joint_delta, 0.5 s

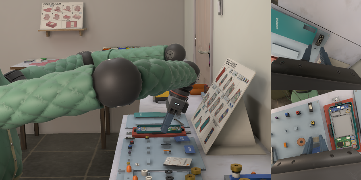R joints 103 0 -98 83 -55 92 -111, 641 268 871, -37 -9 -92, -20 98 -1, 21. L joints 128 83 -119 108 98 -94 -43, 639 605 889, 2 -4 -100, 92 38 0, 28. Torso joints 448. Camera 857 -1072 1269, -23 96 -19, 97 23 -3

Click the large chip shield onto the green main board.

R540445480498377397540498 L500500500500500500501500
